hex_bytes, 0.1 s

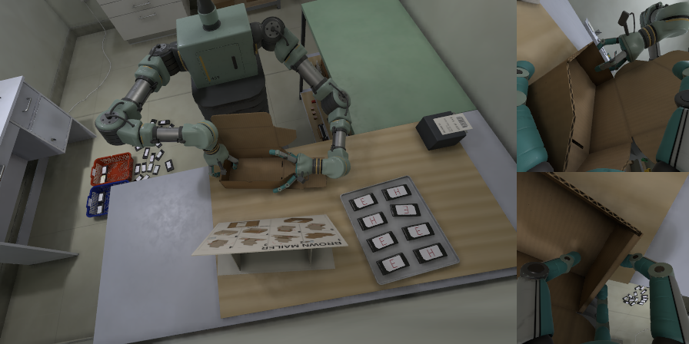R -258 872 442, 3 100 -1, -100 3 8, 60, tips 0 -45 147, 30 17 146, -31 17 146. L -51 849 426, -99 9 14, -9 -100 1, 142, tips 0 101 133, 88 -50 134, -88 -51 134. Base. Camera 1785, -12 90 42, 99 13 0

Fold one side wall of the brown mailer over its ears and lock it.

7FF7CC7728008008009C8800818801800800800800800800800800800800800800000800800800800800800800800800800800800
